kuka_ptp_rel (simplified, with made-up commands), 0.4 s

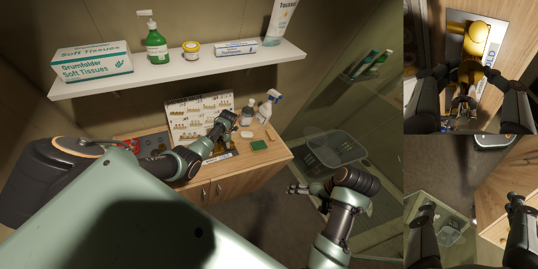R joints 10 4 103 4 -114 -89, 461 -258 1013, 0 0 -100, 0 100 0, 126, tips 0 -75 146, 12 74 147, -12 74 147. L joints 32 -6 54 -5 -85 61, 576 178 911, 0 0 -100, -54 -84 0, 39, tips 0 29 145, 12 -26 146, -12 -27 146. Torso joints 909. Base. Head 32 54. Camera 117 38 1661, 50 31 -81, 53 -85 0

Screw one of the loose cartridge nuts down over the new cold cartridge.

R: PTP_REL {A1 0.00, A2 -0.04, A3 0.01, A4 -0.05, A5 -0.01, A6 -0.01}
L: PTP_REL {A1 -0.08, A2 -0.06, A3 0.07, A4 -0.20, A5 -0.04, A6 -49.00}
L: GRIP(24.0)
L: SET_thumb({thumb_x 0.0, thumb_y 5.5, thumb_z 2.4})
L: SET_index({index_x 0.0, index_y -4.6, index_z 1.8})
L: SET_middle({middle_x 0.0, middle_y -5.5, middle_z 1.8})
